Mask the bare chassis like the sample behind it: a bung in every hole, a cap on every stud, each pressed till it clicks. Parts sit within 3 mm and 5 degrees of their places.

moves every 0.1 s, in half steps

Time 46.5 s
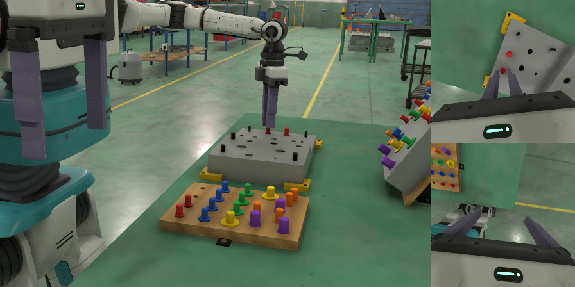C517 R455546397500600500472500404128e399503353 L541590594500600500523500403023e470516616

L479442453
L470450429500504500500
L462464413500508500500
L460476406498512500500
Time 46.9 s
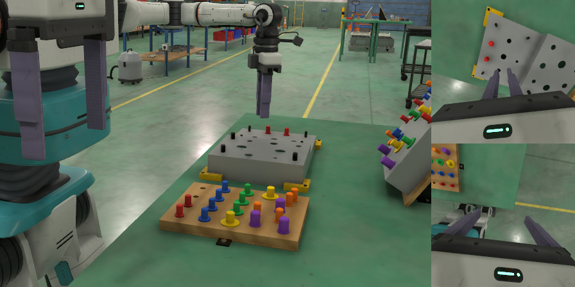C517 R455546397500600500472500404128e399503353 L534580578501600501519501402023e469515616

L461482402498512502500
L459488402500512502500
L459492402500514502500
L459496402498514502500
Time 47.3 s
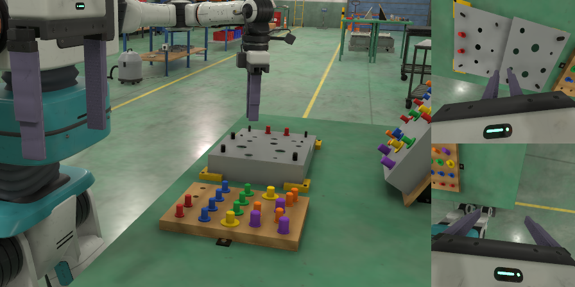C517 R455546397500600500472500404128e399503353 L525577556500600500509500400023e475516613

L459500402498514502500e547502471
L459502402500514502500e555504460
L459500402500512500500
L457504401498512500500
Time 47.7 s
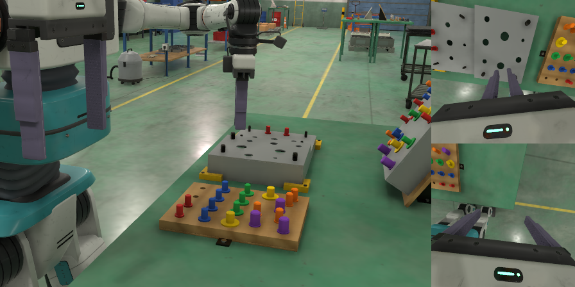C517 R455546397500600500472500404128e399503353 L516577534501600501499501400023e487518605

L459506402498514502500
L459508402500514502500
L459508402500514502500
L459510402498514500500e554510413
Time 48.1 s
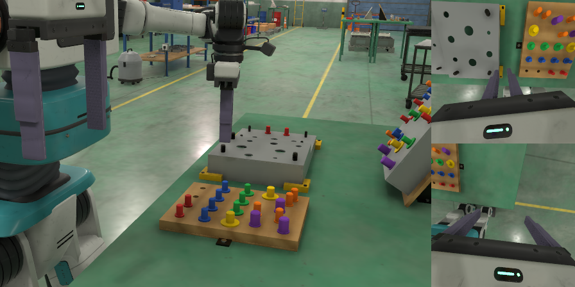C517 R455546397500600500472500404128e399503353 L507579512500600501488501401023e501522588

L459512402498512500500e549506408
L459512402498512500500
L461514402498514502500
L458520404498514502500
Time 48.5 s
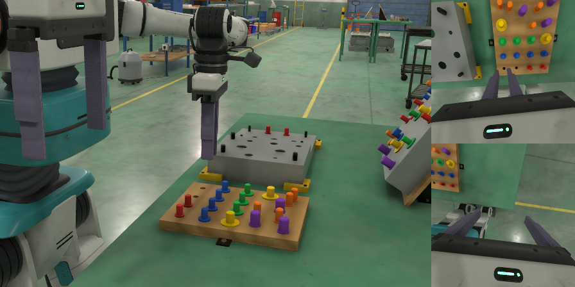C517 R455546397500600500472500404128e399503353 L498582490500600501478500402023e511524566

L460522406498512500500
L464524415498510500500
L470526427498508500500
L477528451
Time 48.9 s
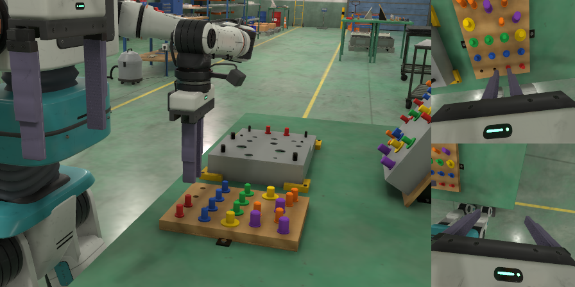C517 R455546397500600500472500404128e399503353 L490588473500600501472501404023e513528545

L487524471
L495514487
hold
hold
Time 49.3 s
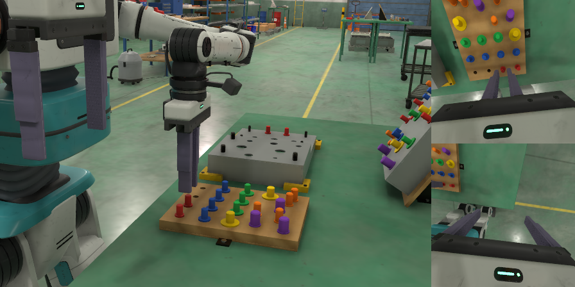C517 R455546397500600500472500404128e399503353 L489591470500600500472500404023e513529541

hold
L500520500
L500538500
L502534500
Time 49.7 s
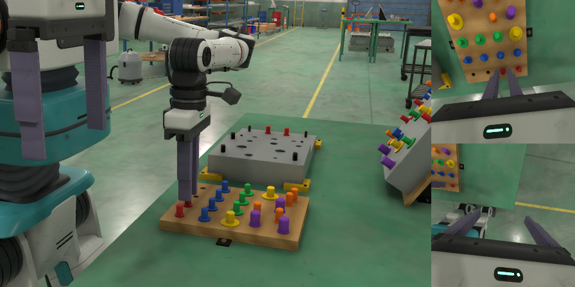C517 R455546397500600500472500404128e399503353 L489596470500600500472500404023e512532542

L500522500500500500477
L500512500
hold
hold
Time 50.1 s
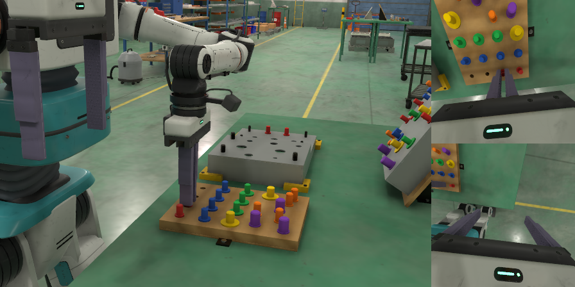C517 R455546397500600500472500404128e399503353 L489598470500600500472500404010e512533542

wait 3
L500482500
L503462505
L514448523
L523444546
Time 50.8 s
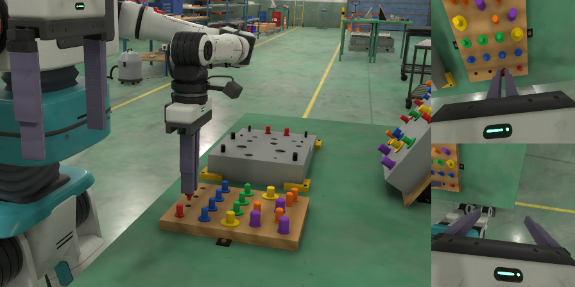C517 R455546397500600500472500404128e399503353 L491591472500600500472500404010e513529544

L535452568502496500500
L544462584502494500500
L547470591502492502500
L549476591500492500500
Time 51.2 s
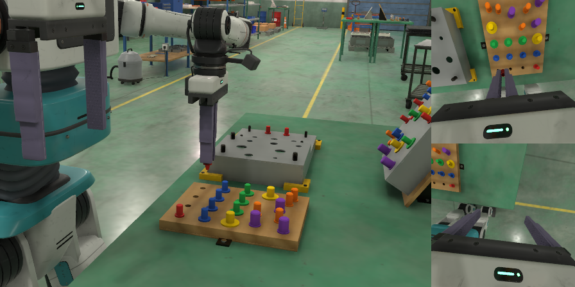C517 R455546397500600500472500404128e399503353 L499582490500600500476499403010e512524563

L549484591502492500500
L549488591502492500500
L549490591502492500500
L548492593502492500500
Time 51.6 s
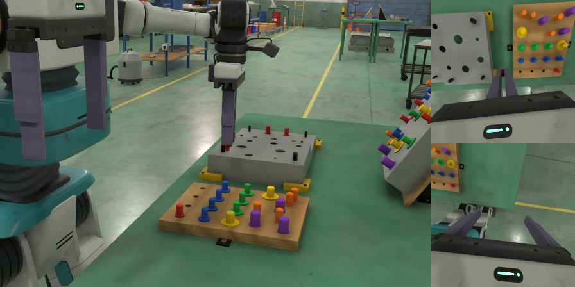C517 R455546397500600500472500404128e399503353 L510578510500600499482499402010e504521585

L550494594500492498500
L550496594500492498500
L550500594502492500500
L548502593502492500500
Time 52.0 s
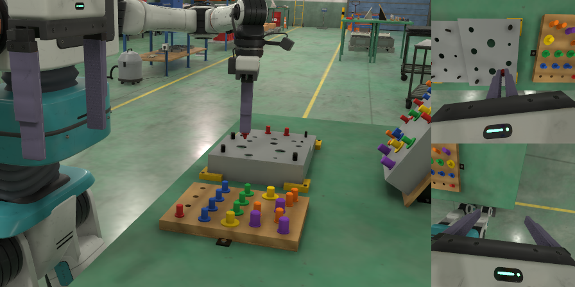C517 R455546397500600500472500404128e399503353 L521577531500600499488499401010e492520600

L548504593502492498500
L550508594502492498500
L551512592500492500500
L549518590500492500500
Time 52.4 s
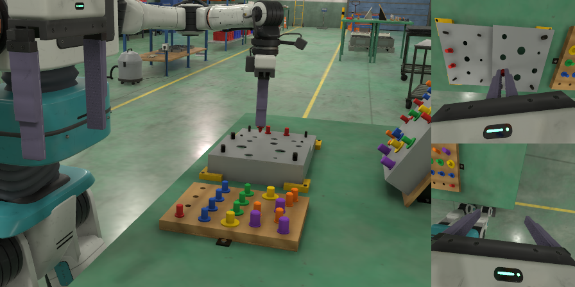C517 R455546397500600500472500404128e399503353 L532579552499600499494499400010e483518608

L543524582502494498500
L535528568502496498500
L523530546
L514528523500498498500
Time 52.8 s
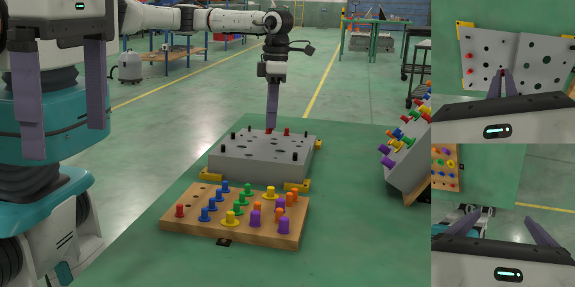C517 R455546397500600500472500404128e399503353 L540585567499600500497500400010e479519611

L506516509
L502504502
hold
hold
L500512500
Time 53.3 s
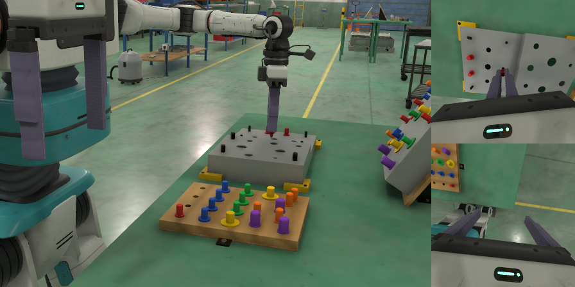C517 R455546397500600500472500404128e399503353 L541587568500600500498500400011e479519611

L500524500
L500526498e502500498
L500524498e502498498
L500522500
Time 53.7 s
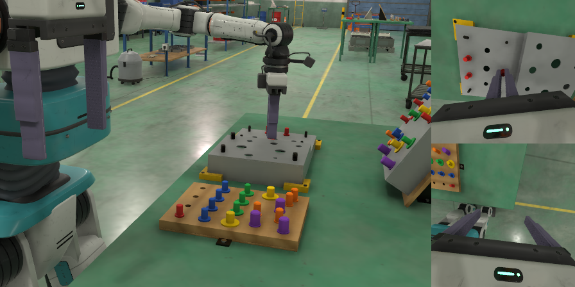C517 R455546397500600500472500404128e399503353 L541592568500600500498500400011e479519611

L500524500
L500528500
L500530500
L500524500
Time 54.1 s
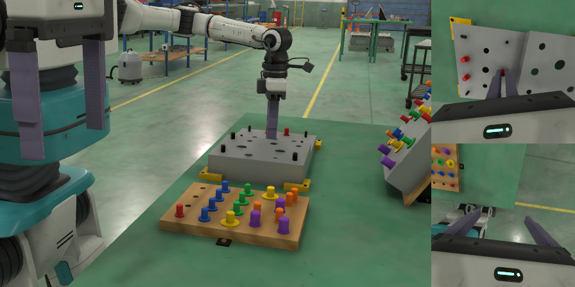C517 R455546397500600500472500404128e399503353 L541595568500600500498500400011e479520610

hold
hold
L500512500
L500502500500500502512
L500500500
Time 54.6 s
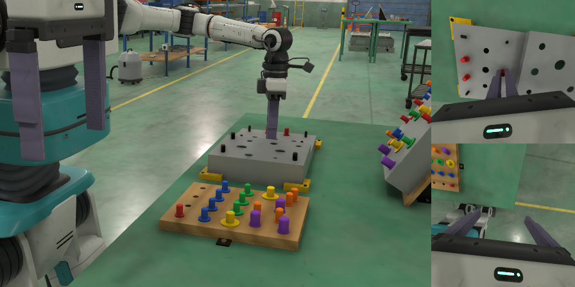C517 R455546397500600500472500404128e399503353 L541595568500600500498500400011e479520610

hold
hold
L500498500
L500482500
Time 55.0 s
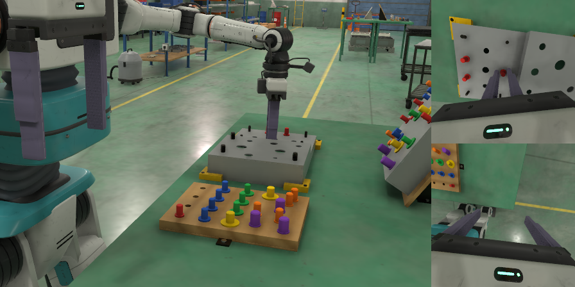C517 R455546397500600500472500404128e399503353 L541595568500600500498500400023e479520610

L499462496
L490448478
L478442457
L467450432500504500500
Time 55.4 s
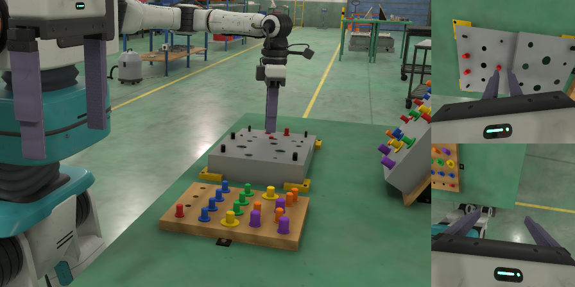C517 R455546397500600500472500404128e399503353 L538585563500600500498500400023e480518610

L458466416500506500500
L453478409500506500500
L453486407500508502500e536502473
L453492407500508502500e542500466
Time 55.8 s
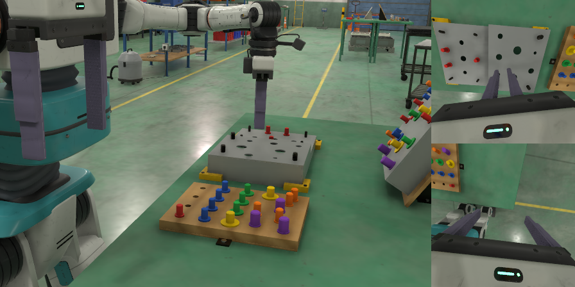C517 R455546397500600500472500404128e399503353 L529579544500600500493500400023e486519605

L452496407500508502500
L452498407500508502500
L452502407500506500500
L453504407498506500500
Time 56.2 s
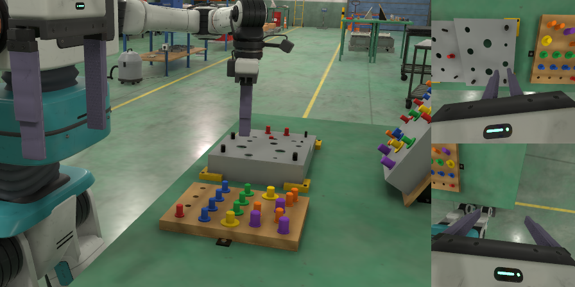C517 R455546397500600500472500404128e399503353 L518578523500600501487501401023e497520594

L454506405498508502500
L452508407500508502500
L452510407500508500500
L453510407498508500500
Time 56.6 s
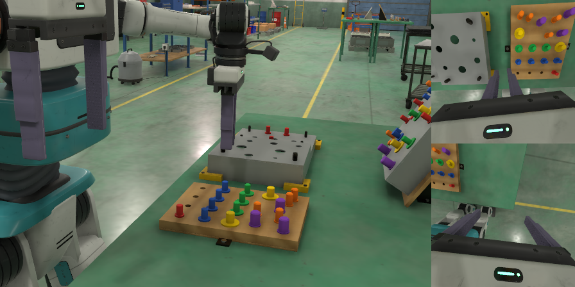C517 R455546397500600500472500404128e399503353 L507580502500600501481501402023e508523575

L453512407498506502500e529506408
L453514407498506502500
L453516407498508500500
L453518407498508500500
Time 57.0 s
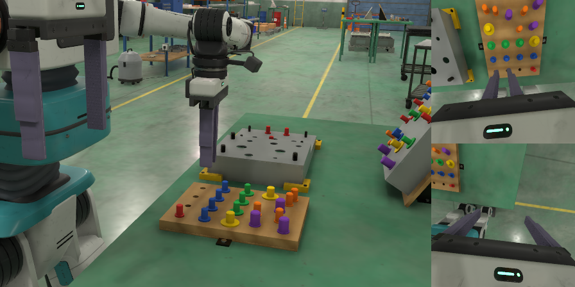C517 R455546397500600500472500404128e399503353 L497583481500600501476501403023e513525553

L455520409498506500500
L457522418498506500500
L463522429
L475522450
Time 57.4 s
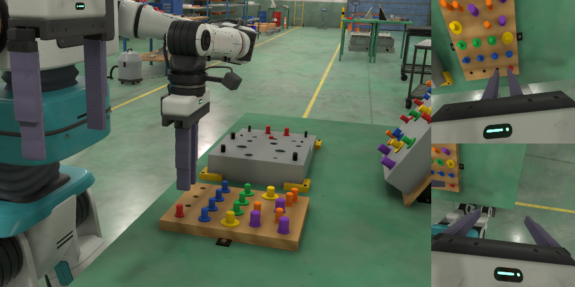C517 R455546397500600500472500404128e399503353 L488588463500600501472501404023e512528533

L486520471
L493512486
hold
L500500500500502500500
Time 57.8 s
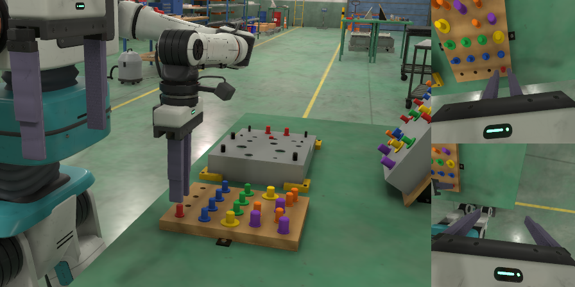C517 R455546397500600500472500404128e399503353 L486591459500600500472500404023e511529529

hold
hold
L500520500
L500538500
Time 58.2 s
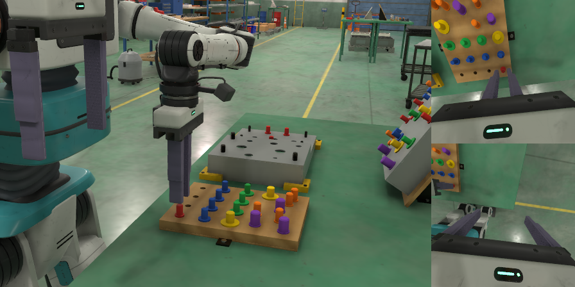C517 R455546397500600500472500404128e399503353 L486592459500600500471500404023e511530529

L500534500
L500520498500500500477
L500512500
L500506500
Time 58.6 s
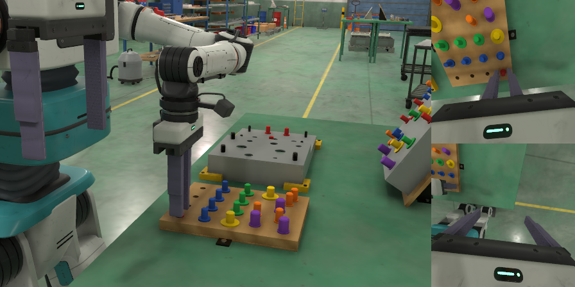C517 R455546397500600500472500404128e399503353 L486598459500600501471501404023e510532529

hold
hold
hold
hold
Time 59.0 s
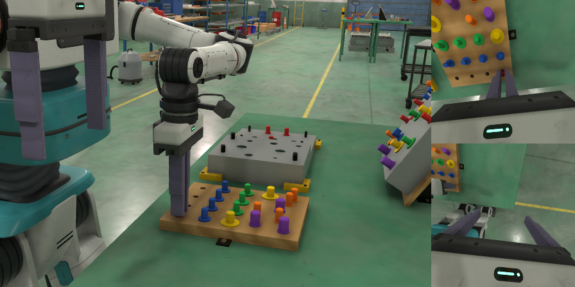C517 R455546397500600500472500404128e399503353 L486598459500600500471501404010e510533529

hold
hold
L500482500
L503462505
L520450522
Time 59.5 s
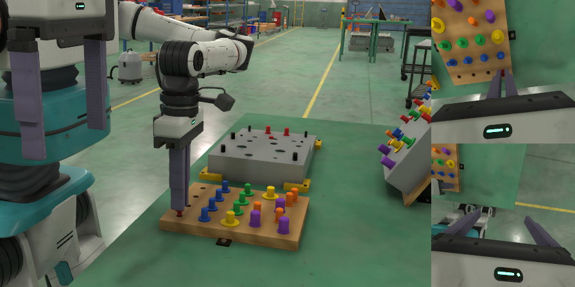C517 R455546397500600500472500404128e399503353 L486594459500600500471500404010e511530530

L536446542
L553452562500500502500
L563462574
L566470579
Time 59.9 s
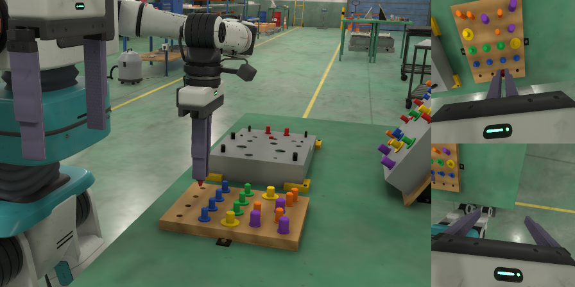C517 R455546397500600500472500404128e399503353 L497583471500600499471499404010e514525545

L568476579
L570482579
L569486581
L569488581
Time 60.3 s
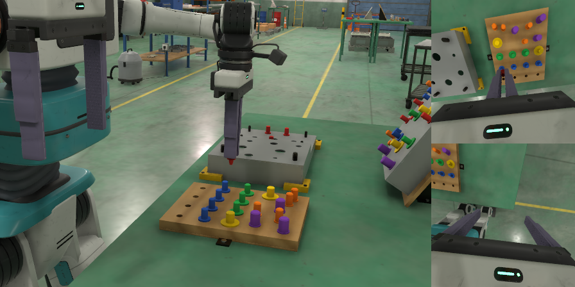C517 R455546397500600500472500404128e399503353 L512579489499600499471499404010e512522564

L570490579
L570494579
L570498579
L563504574
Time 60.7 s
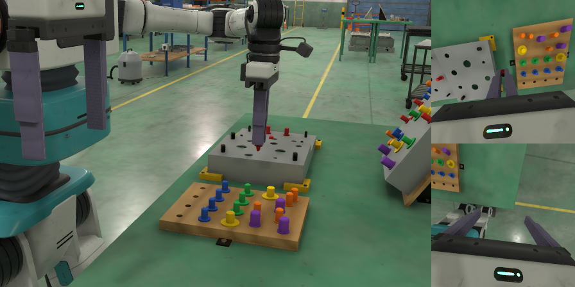C517 R455546397500600500472500404128e399503353 L527577507499600499471499404010e507520579

L554508564
L540514545
L525516527
L512512513
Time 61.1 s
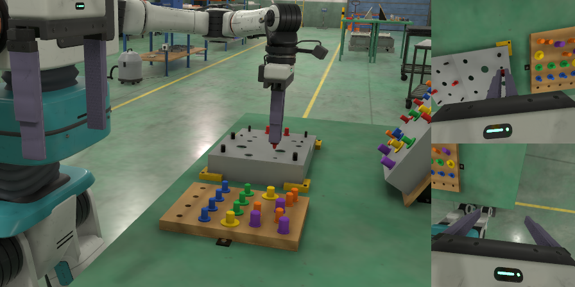C517 R455546397500600500472500404128e399503353 L537580518499600500471500404010e503521585

L503504505
hold
hold
L500512498
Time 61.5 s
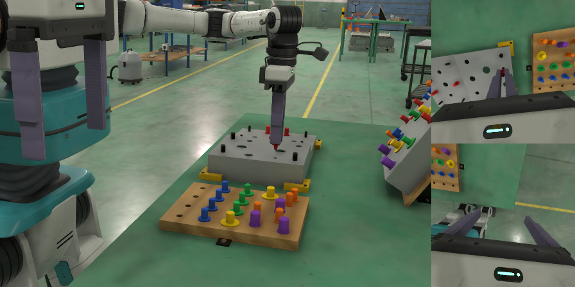C517 R455546397500600500472500404128e399503353 L537581519500600500471500404010e503521585

L500524498
L498526500
L498522500
L500524500
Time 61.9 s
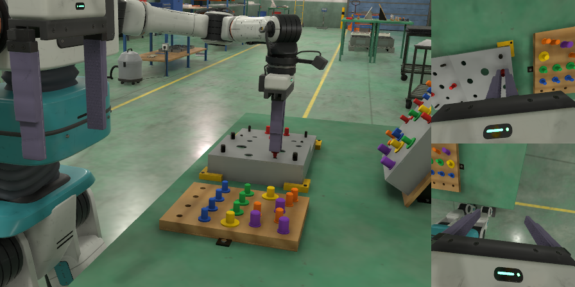C517 R455546397500600500472500404128e399503353 L537586518500600500471500404011e503523585

L500524500
L500528500500500500500
L500528500
L500524500
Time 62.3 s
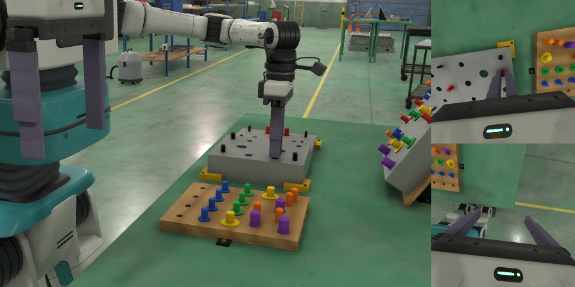C517 R455546397500600500472500404128e399503353 L537589518500600500472500404011e503524585

hold
hold
L500510500
L500502500500500502512
hold
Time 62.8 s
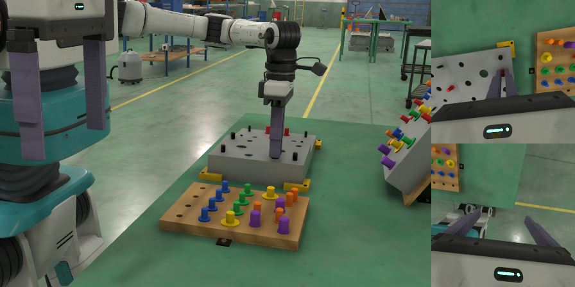C517 R455546397500600500472500404128e399503353 L537589518500600500472500404011e503524585

L500500500
hold
L500496500
L500484500
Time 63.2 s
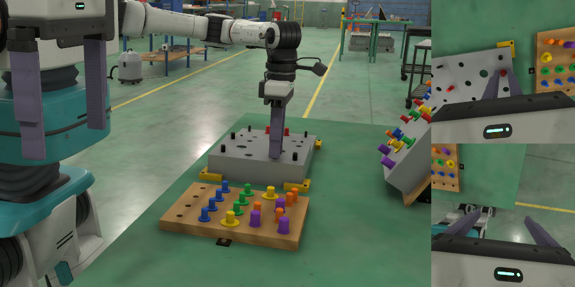C517 R455546397500600500472500404128e399503353 L537588518500600500472500404023e503524585

L498468498
L488452489
L476444477
L459458459
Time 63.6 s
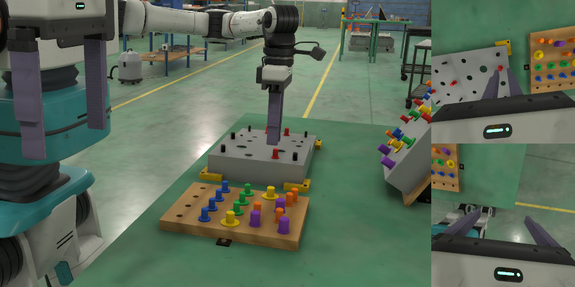C517 R455546397500600500472500404128e399503353 L534579516500600500472500404023e504521584

L444480446
L435502438
L435518438
L439530441
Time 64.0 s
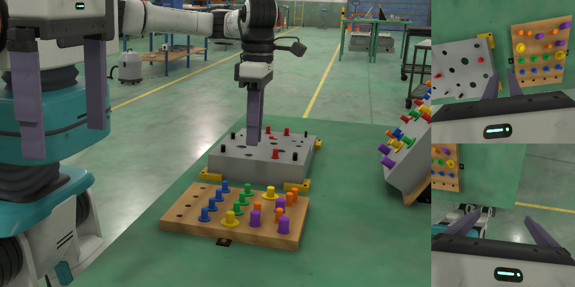C517 R455546397500600500472500404128e399503353 L521578503500600500472500404023e508522576

L440536443
L449540449
L457540459
L471536474
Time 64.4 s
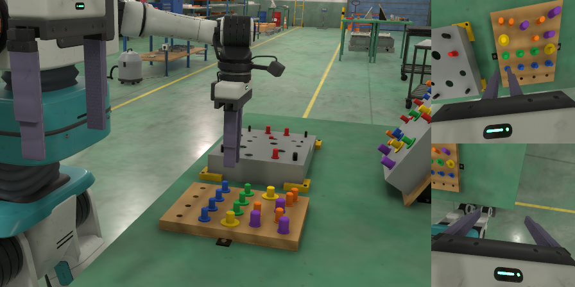C517 R455546397500600500472500404128e399503353 L510587492500600500472500404023e510527566

L485528485
L495516493
hold
L500500502
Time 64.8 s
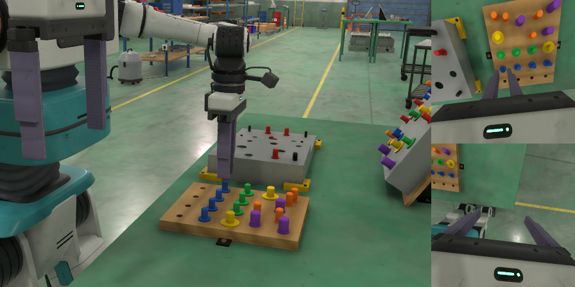C517 R455546397500600500472500404128e399503353 L508590490500600500472500404023e511529564

L500500502
L500504500
L500520500
L500536500
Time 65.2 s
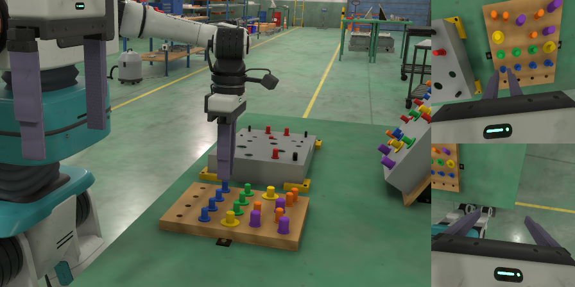C517 R455546397500600500472500404128e399503353 L508592490500600500472500404023e510530565

L500534500
L500522500500500498477
L500512500
L500504500500500500500
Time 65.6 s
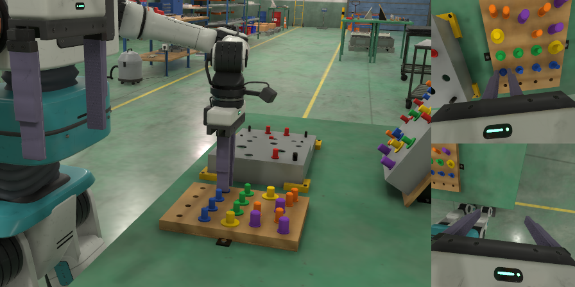C517 R455546397500600500472500404128e399503353 L508598490500600500472500404023e510532565

L500502500
hold
L500500500
hold
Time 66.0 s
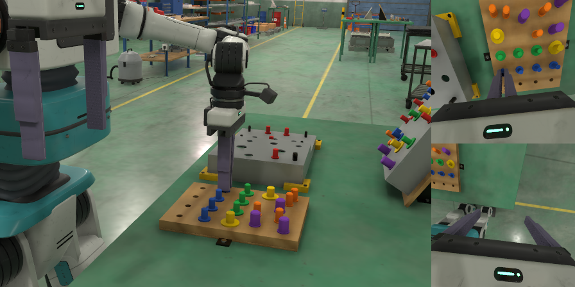C517 R455546397500600500472500404128e399503353 L508598490500600500472500404007e510532565

hold
hold
L500482500
L503462505
L514448523
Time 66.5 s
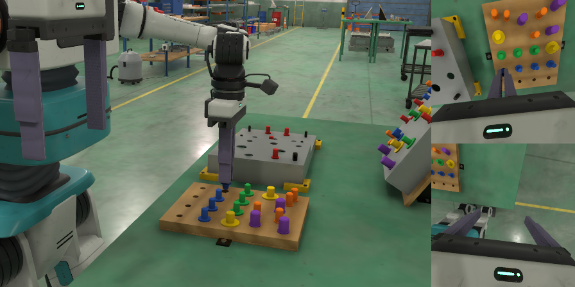C517 R455546397500600500472500404128e399503353 L508592491500600500472500404007e510530565

L525446546500498500500
L538454567500490500500
L547466581502484500500
L552476588502484502500
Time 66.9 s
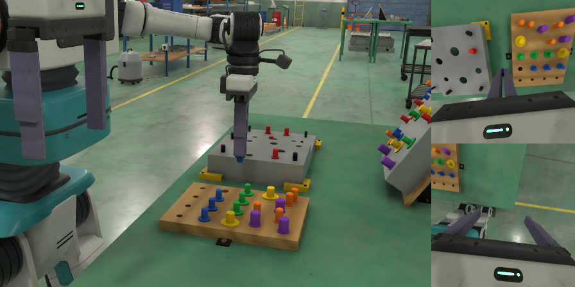C517 R455546397500600500472500404128e399503353 L517583506500600500480500402007e506524578

L553482590500484500500
L553488590500482500500
L553492590502482500500e464482556
L553496590502482500500
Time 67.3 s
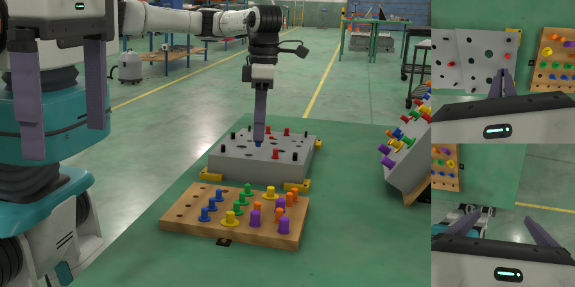C517 R455546397500600500472500404128e399503353 L529581526499600500493500400007e498521593

L553498590500482498500
L553500592500482498500
L553502592502482498500
L553504590502484500500
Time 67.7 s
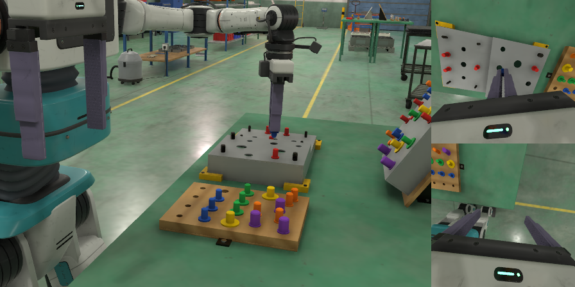C517 R455546397500600500472500404128e399503353 L540581547500600500507500400007e490519602

L553508590500484500500
L551510590500482498500
L552512588502482498500
L547514581502486498500
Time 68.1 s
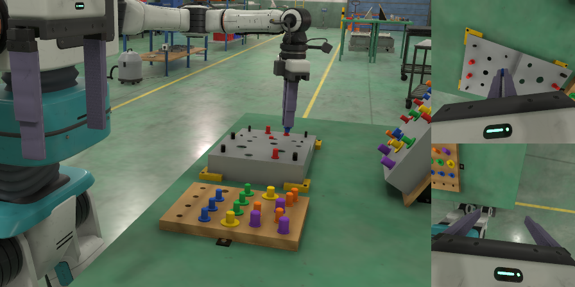C517 R455546397500600500472500404128e399503353 L552583567499600499519500402007e487519604

L541518569502488498500
L529520551
L518518530
L510510512
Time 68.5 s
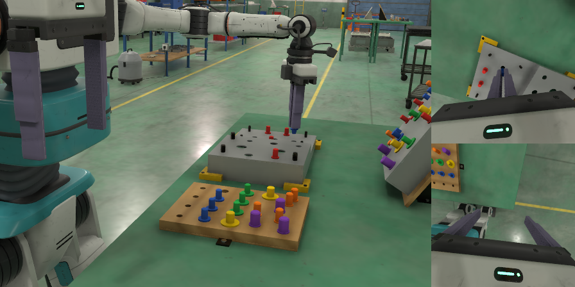C517 R455546397500600500472500404128e399503353 L557587577500600500523500403007e488520604

hold
hold
hold
L500514500
